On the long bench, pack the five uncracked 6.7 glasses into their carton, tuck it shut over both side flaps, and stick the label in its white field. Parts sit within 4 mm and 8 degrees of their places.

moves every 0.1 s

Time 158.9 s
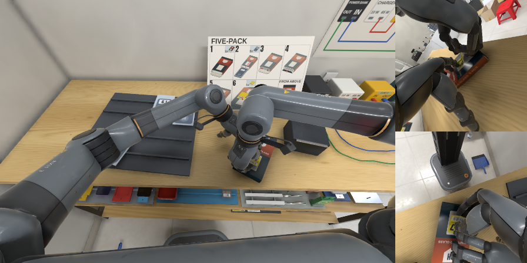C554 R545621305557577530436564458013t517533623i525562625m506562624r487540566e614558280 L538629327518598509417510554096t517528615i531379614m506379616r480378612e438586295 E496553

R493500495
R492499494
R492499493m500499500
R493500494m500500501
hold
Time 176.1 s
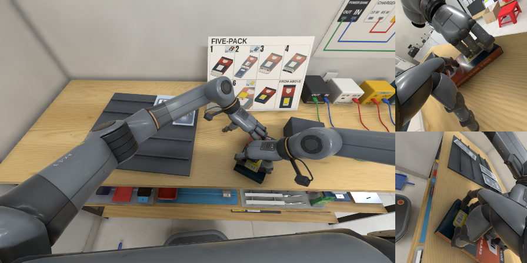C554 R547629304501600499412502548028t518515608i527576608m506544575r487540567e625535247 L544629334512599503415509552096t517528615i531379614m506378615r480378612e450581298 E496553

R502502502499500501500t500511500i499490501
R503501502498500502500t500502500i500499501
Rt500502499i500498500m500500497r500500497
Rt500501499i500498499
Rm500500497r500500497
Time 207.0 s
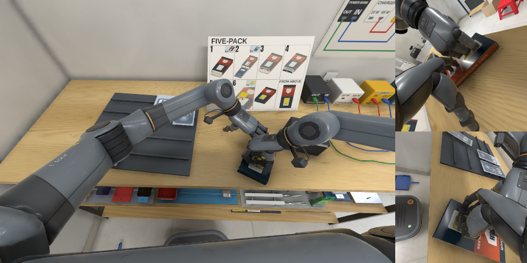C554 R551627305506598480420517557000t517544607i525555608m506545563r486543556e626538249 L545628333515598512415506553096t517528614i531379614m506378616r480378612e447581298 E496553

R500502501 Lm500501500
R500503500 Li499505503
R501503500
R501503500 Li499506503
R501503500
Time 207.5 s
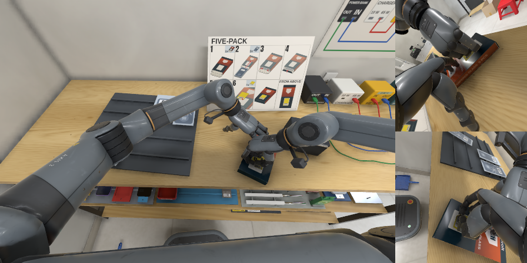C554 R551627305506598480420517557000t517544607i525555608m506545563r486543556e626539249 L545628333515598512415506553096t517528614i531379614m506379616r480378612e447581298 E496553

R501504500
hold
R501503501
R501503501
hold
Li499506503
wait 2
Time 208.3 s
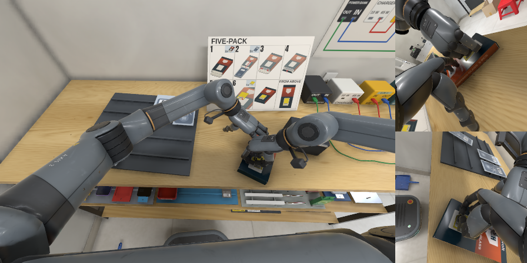C553 R550627305506598480420517557000t517544607i525555608m506545563r486543556e626540249 L545628333515598512415506553096t517528615i531379614m506379616r480378612e447581298 E496553

R501501501
R501500501
R501499501
R501498501
L499505501502500502500
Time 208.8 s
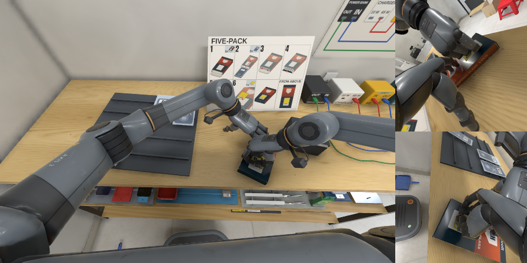C554 R551627305506598480420517557000t517544607i525555608m506545563r486543556e626539249 L545628333515598512415506553096t517528615i531379614m506379616r480378612e447581298 E496553

hold
Li499507503
hold
Rt503506497i499494497
hold
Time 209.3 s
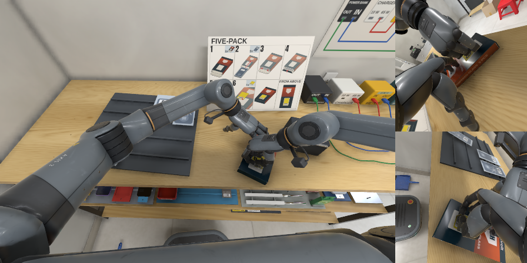C554 R551627305507598480420517557000t517544607i525555608m506545563r486543556e626539249 L545628333515598512415506553096t517528615i531379614m506379616r480378612e447581298 E496553

hold
R500499500
R500498500
R500498500
hold
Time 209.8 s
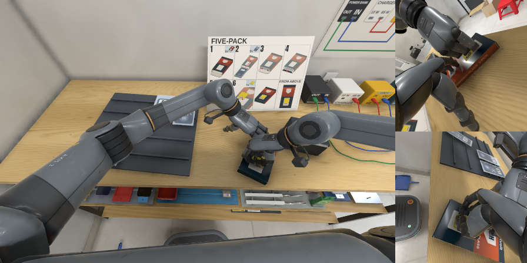C554 R551626305507598480420517557000t517544607i525555608m506545563r486543556e626538249 L545628333515598512415506553096t517528615i531379614m506379616r480378612e447581298 E496553

Li499507504
hold
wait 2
L499501500
R500500500500501501500 L499498501
R500499501500505502500 L501495503
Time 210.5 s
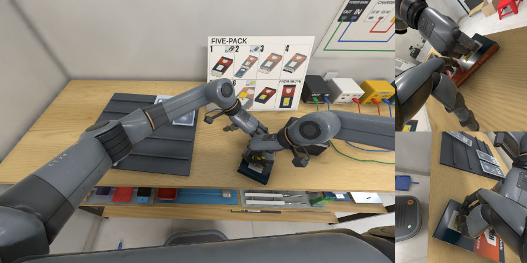C554 R550626305506598480420517558000t517544607i525555608m506545563r486543556e625538248 L545627333514598512415505553096t517528615i530382616m506379616r480378612e447581298 E496553

R500498502500510504500 L503494506502500501500
R500498502501512505500 L507495510503500500500i500502501
R500497501501511504500 L510498513i500496498
R501493503500507503500 L509503512502500499500i501494497
R503489505 L505506508
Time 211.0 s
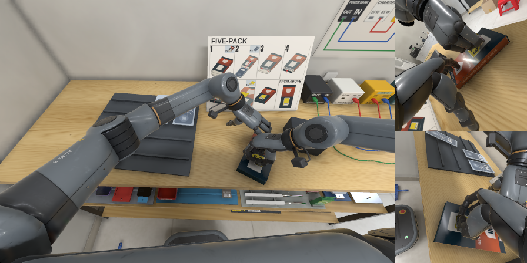C554 R550624306496598480431512571000t517544607i525555608m506545563r486543556e624531246 L548626339514598516415504553096t517528615i530382616m506379616r480378612e452578299 E496553

R504488504 L502508504
R505488502 L501507502i500499499
R508488501t503507496i500493496
R511490500
R513492499 Li500503502
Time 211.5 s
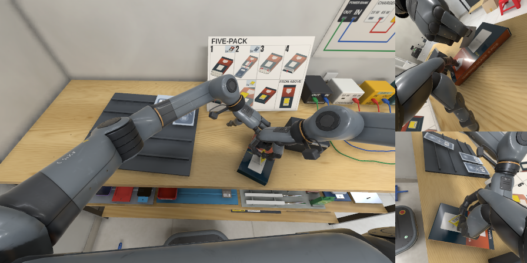C554 R554618308495598480431511571000t517544607i525555608m506545563r486543556e621521244 L549628340516598516415505553096t517528615i531378613m506379616r480378612e454579298 E496553

R513493498
R509493498
R503494499 Li500504502
hold
R500499500
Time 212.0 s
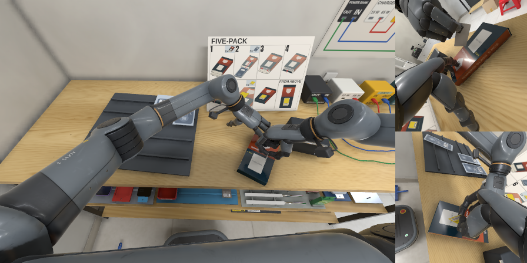C554 R558614307495598480431511571000t517544607i525555608m506545563r486543556e618515241 L549628340516598515415505553096t517529614i531378613m506379616r480378612e454579298 E496553

Li500504502
hold
Li499505503
hold
R500501500
R500503499499498497500
R500505498498496494500
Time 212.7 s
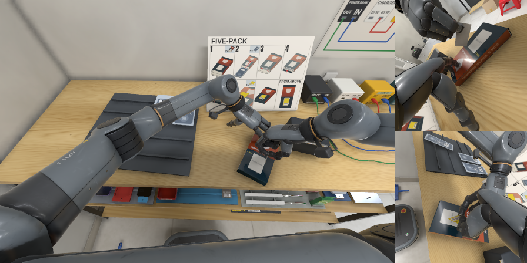C554 R558615306497598479430513570000t517544607i525555608m506545563r486543556e618516241 L549628340516598515416505553096t517529614i531379614m506379616r480378612e454579298 E496553

R500506499498497495500 Li499505503
R499505500
R496504501500499500500
R492504502 Li499506503
R489505503
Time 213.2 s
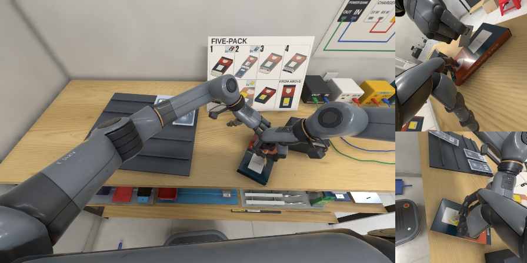C554 R556617306502598478428517568000t517544607i525555608m506545563r486543556e620520245 L549628340516598515415505553096t517528615i531379614m506379616r480378612e454579298 E496553

R489506503
R490509502
R490512501
R492513499
R495513497
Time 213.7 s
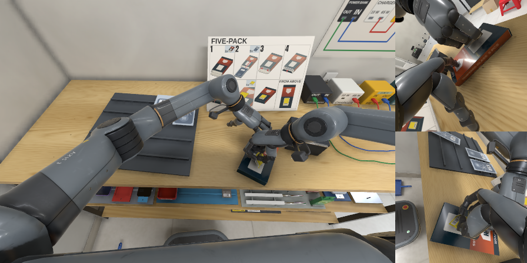C554 R550622307502598478428517568000t517544607i525555608m506545563r486543556e625535247 L549628340516598515416506553096t517528615i531379614m506379616r480378612e454579298 E496553

R498512495
R499509496
R500505498 Li499506502
R500502499
L499504501
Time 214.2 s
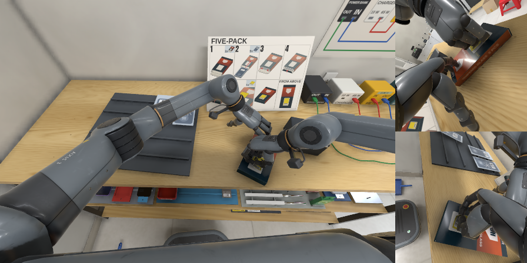C554 R550626305502598478428517568000t517544607i525555608m506545563r486543556e626538247 L550628340516598515416506553096t517528615i531379614m506379616r480378612e454579298 E496553

hold
hold
hold
Li499506504
hold
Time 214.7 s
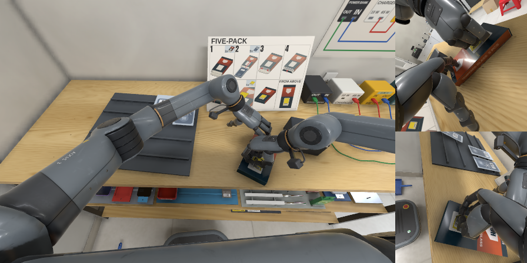C554 R550626305502598478428517568000t517544607i525555608m506545563r486543556e626538247 L550628340516598515415506553096t517528615i531379614m506379616r480378612e454579298 E496553

hold
R500500501
Li499507503
hold
R500500500
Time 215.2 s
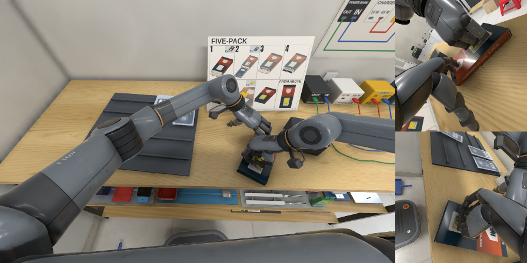C554 R550626305502598478428517568000t517544607i525555608m506545563r486543556e626538247 L550628340516598515416506553096t517528615i531379614m506379616r480378612e454579298 E496553

R500501499
R500502499500499500500
R501502499
R501502499
hold
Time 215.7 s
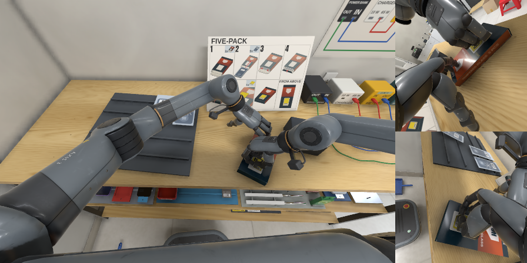C554 R550627304502598478428517567000t518544607i525555608m506545563r486543556e626538247 L550628340516598515415506553096t517528615i531379614m506379616r480378612e454579298 E496553

R500501500
hold
hold
R500502500
R500504500 Li499507504
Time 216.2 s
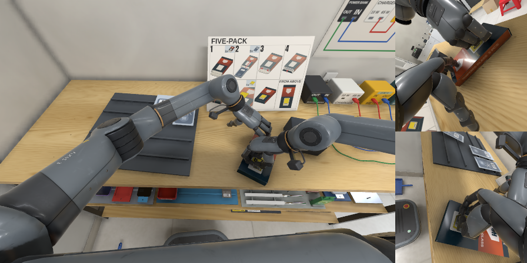C554 R550627304502598478428517567000t518544607i525555608m506545563r486543556e626538247 L550628340516598515416506553096t517528615i531379614m506379616r480378612e454579298 E496553

R501505501
R501505501
hold
hold
R502504502
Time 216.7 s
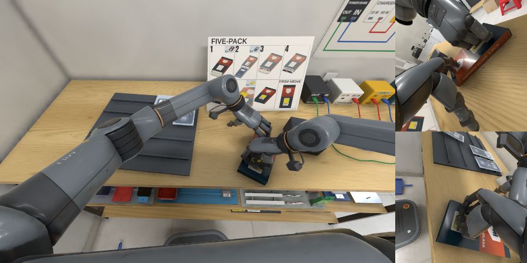C553 R550628304502598478428516567000t518543607i525555608m506545563r486543556e626539248 L550628340516598515415506553096t517528615i531380615m506379616r480378612e454579298 E496553

Li499506503
hold
hold
hold
R501501501
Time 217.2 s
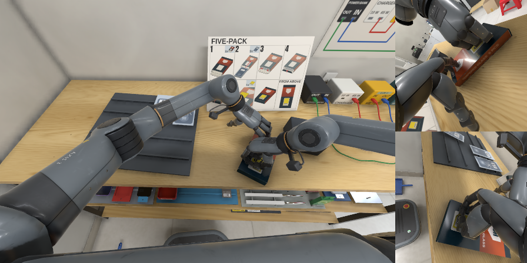C553 R550628304502598478428517567000t518543607i525555608m506545563r486543556e626539248 L550628340516597515415506553096t517528615i531380615m506379616r480378612e454579298 E496553

R501498501 Li499506502
R501497500
R500496500
hold
hold
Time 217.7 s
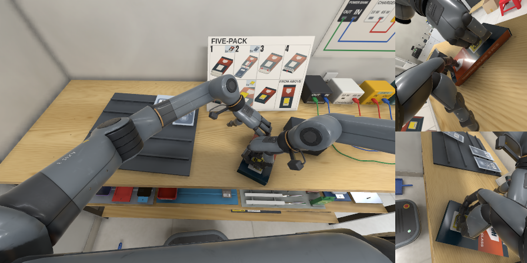C554 R550627304502598478428517567000t518544607i525555608m506545563r486543556e626537247 L550628340516598515415506553096t517528615i531379614m506379616r480378612e454579298 E496553

hold
hold
hold
R500502500 Li499507504
R500503501
R500504501
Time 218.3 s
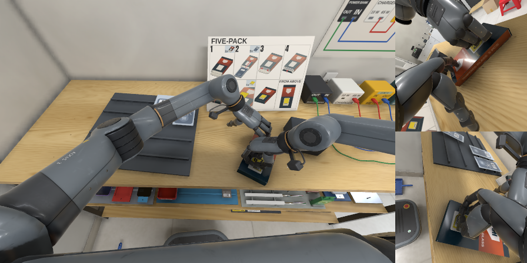C554 R550627304502598478428517567000t518544607i525555608m506545563r486543556e626538247 L550628340516598515415506553096t517528615i531379614m506379616r480378612e454579298 E496553

R501504501
Rt501507497i499492496
hold
Li499506503
hold
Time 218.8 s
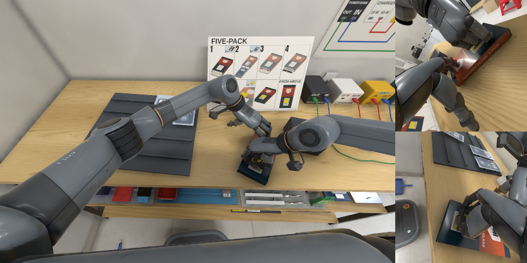C554 R550628304502598478428517567000t518543607i525555608m506545563r486543556e626539248 L550628340516598515415506553096t517528615i531380614m506379616r480378612e454579298 E496553

R500500501
hold
hold
hold
Rt501506497i499494496
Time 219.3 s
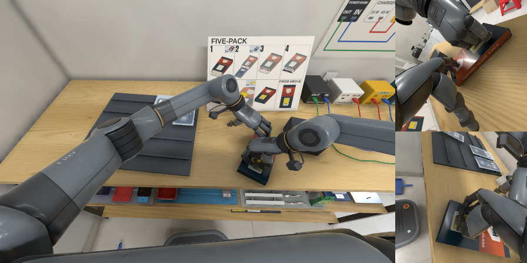C554 R550628304502598478428517567000t518543608i525555609m506545563r486543556e626539248 L550628340516598515415506553096t517528615i531380614m506379616r480378612e454579298 E496553

Rt501503499i500497499
Rt500499500i500501500
hold
Rt500498500i500502500
Rt500497500i500503500
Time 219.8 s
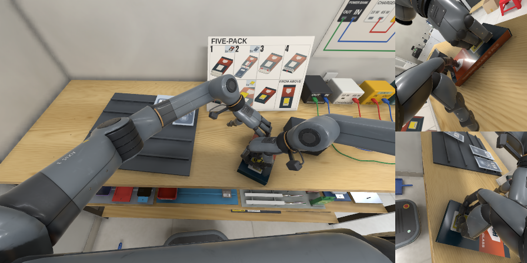C554 R550628304502598478428517567000t518542608i525556608m506545563r486543556e626539248 L550628340516598515415506553096t517528615i531380614m506379616r480378612e454579298 E496553

R501501500t500494500i500505500m500500501r500500501
Rt499487501i501512500m500499505r500499505 Li499506503
Rt500484500i502518500m500498507r500497506
Rt500482500i502522499m500498507r500498507
Rt501485500i502518498m500500506r500499505
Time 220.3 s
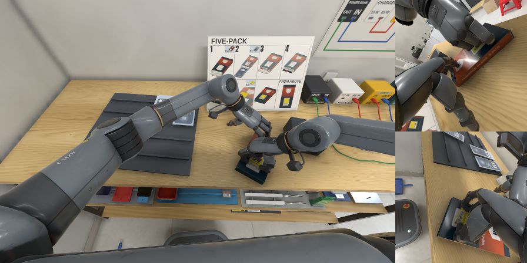C554 R550628304502598478428517567021t518523608i527577608m506543571r487540563e626539247 L549628340516598515415506553096t517528615i531381615m506379616r480378612e454579298 E496553

Rt500487501i501513499m500500505r500500504
Rt500497500 Li500504502
Rt500502500i500498501
R501502501t499504500i499495502r500500501
Ri499493502 Li500503502
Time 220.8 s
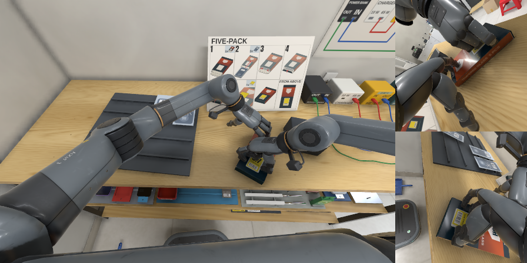C554 R550628305502598478428516567028t517518608i527582608m506543575r487540566e626539247 L550628340516598515415506553096t517528615i531380615m506379616r480378612e454579298 E496553

Ri499494502
R502502499i499495502
R502501499i499496501
Ri500497501
hold
hold
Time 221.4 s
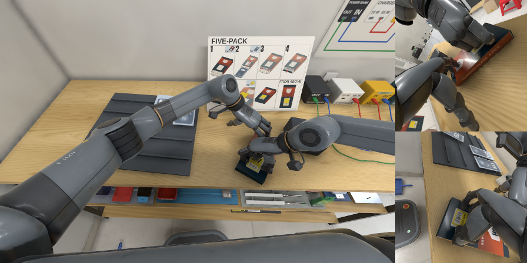C554 R550628304502598478428516567023t517519608i526574609m506543575r487540567e626539247 L549628340516598515415506553096t517528615i531380614m506379616r480378612e454579298 E496553

Li500504501
R501500500
hold
Ri500501500 Li500503502
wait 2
R501493500500499500500i500502500
R503485498499498500500
R510483494498493500500i500499500
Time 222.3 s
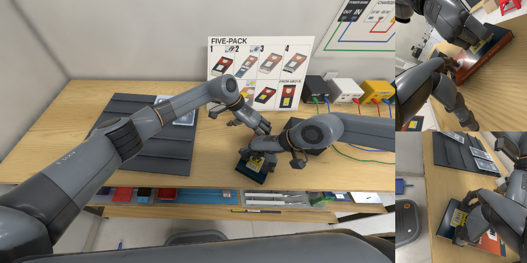C554 R550625304503597478427517566024t517519608i527576609m506543575r487540567e625534247 L549628340516598515415506553096t517528615i531380614m506379616r480378612e454579298 E496553

R518485490497488501500i500497500 L500503500
R525486488497486501500 L500499500
R528485488497485501500 L500493499
R529483487496484501500 L499488496500500502500
R528483486496483501500 L496487492499500503500i500499500
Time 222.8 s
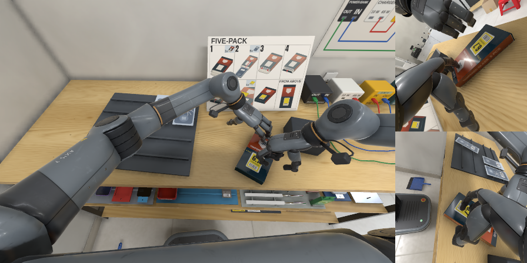C554 R563616297508596474412519544023t517519608i526573609m506543575r487540567e616513241 L549625339514598515415504553096t517528615i530382616m506379616r480378612e453578299 E496553

R528484485496483501500 L492489484496502504500i500498499
R527484485495483501500 L487493476494502506500i500498499
R527484486495483501500 L485497472493502507500
R528484486496484500500 L484499472494502506500i500499499
R527485485496484500500 L484501472496501503500
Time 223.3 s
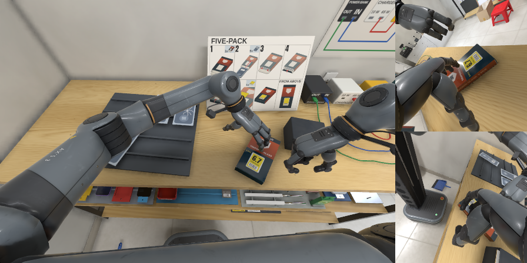C554 R578607290514595471403519513023t517519608i526573609m506543575r487540567e612507235 L542622327505600506417501556096t517528615i531380615m506379616r480378612e446577299 E496553

R525485486495484500500 L483504472497501502500
R520488489496487500500 L484506477
R515492493497491500500 L488505483499500500500
R508496496 L494503491
hold
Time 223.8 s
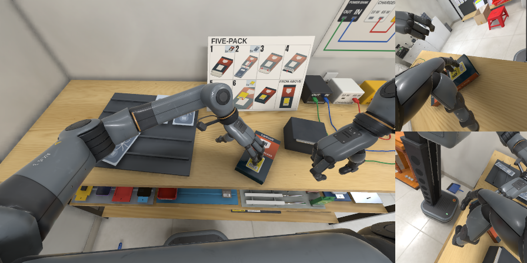C554 R588601285519593470402518493023t517519608i526573609m506543575r487540567e610504234 L535624316504600504417501556096t517528615i531380614m506379616r480378612e436580298 E496553

L500500500
hold
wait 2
R500500499
hold
hold
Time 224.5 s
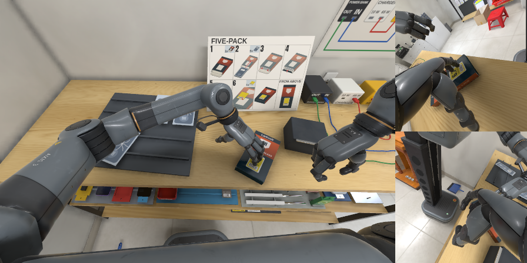C554 R588601284520593469402518493023t517519608i526573609m506543575r487540567e610504234 L535624316503600503417501556096t517528615i531380614m506379616r480378612e436580298 E496553

hold
L500504498
L499508497
L499510497
L499509498
L499508499
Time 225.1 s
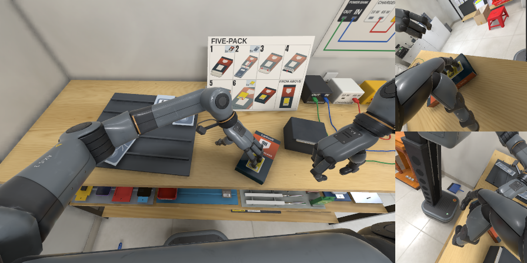C554 R588601284520593469402519493023t517519608i526573609m506543575r487540567e610504234 L535627315504600503417502556096t517528615i531380614m506378615r480378612e436582297 E496553

L499510500
L499512500
L500513499
hold
Li500501501m500503503
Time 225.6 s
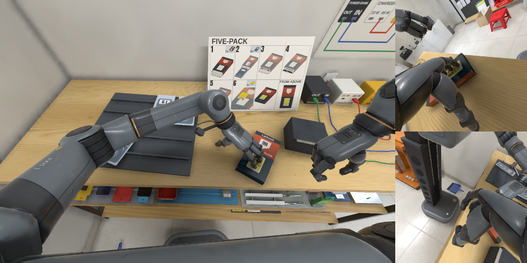C554 R588601285520593469402519493023t517519608i526573609m506543575r487540567e611504234 L535628315508600502417505556096t517528615i531379614m506377613r480378612e436584296 E496553

L500511499502500505500
Lm500503504
Li500502501m500504504
Lm500504504
Lm500505504
Li500502501m500505505
hold
Lm500505505
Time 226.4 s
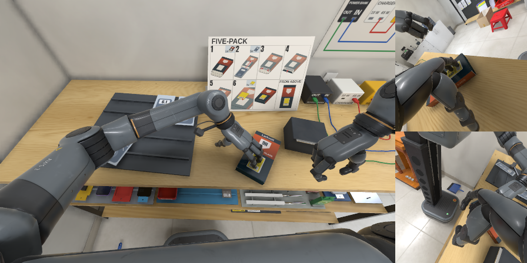C554 R588601285520593469402519493023t517519608i526573609m506543575r487540567e610504234 L535628315509600501417507555096t517528614i531379614m506377615r480378612e435584296 E496553

L500510500i500502501
L500504500m500506504
L500498500
L501494501m500507504
L501492503503500503500i500499500m500506503
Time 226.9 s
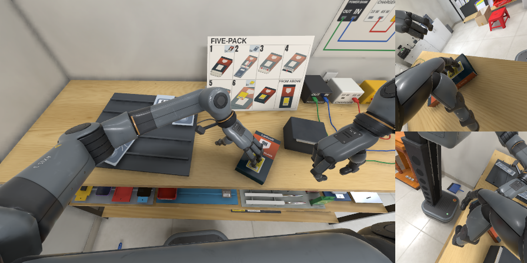C554 R587601284520593469402518493023t517519608i526573609m506543575r487540567e610504234 L535626315505600503417503556096t517528615i531381615m506382619r480378612e435582296 E496553

L503493506505500500500m500504501
L506496509505500498500i500499499m500497497
L507501509505500498500
L506505508504500498500m500496497
L504508504
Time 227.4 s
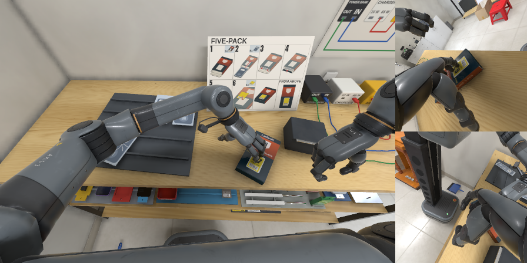C554 R588601284520593469402518493023t517519608i526573609m506543575r487540567e610504234 L538626320508599511417501556096t517528615i531380614m506380616r480378612e437581297 E496553

L501510501m500499499
L499511500
L498512500
L498512500i500501501
L499510500i500502502
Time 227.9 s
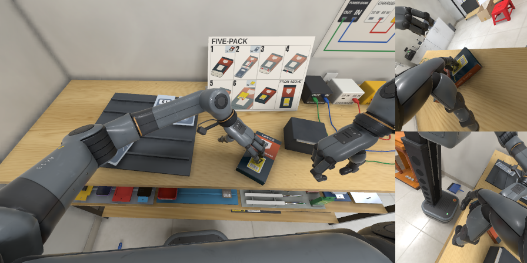C554 R588601284520593469402519493023t517519608i526573609m506543575r487540567e610504234 L538628320512599509417505555096t517528614i531377612m506376613r480378612e437583296 E496553

R501501500 Lm500502503
Li500504503m500503503
Lm500504503
Li499505503m500504503
L500508500m500504503
L499502499i499505503m500504503
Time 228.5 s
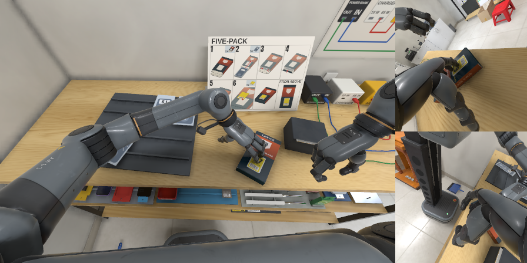C554 R588601284520593469402519493023t517519608i526573609m506543575r487540567e610504234 L538628320512599509417505555096t517528614i531378614m506377615r480378612e437583296 E496553

L499496499m500504503
L499492499i499505502m500504502
L497490498502500503500
L494492494i500500499m500499499
L492496491500500501500i500497498m500498498
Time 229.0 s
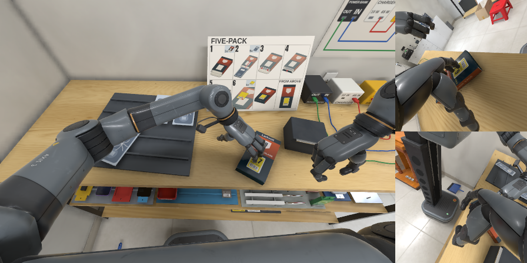C554 R588601284520593469402519493023t517519608i526573609m506543575r487540567e610504234 L536624318508599511417501555096t517528615i530383616m506380617r480378612e435580297 E496553

L492502491499500501500i500496498
L493506493
L495509497499500501500m500499500
L498511499
L500511500
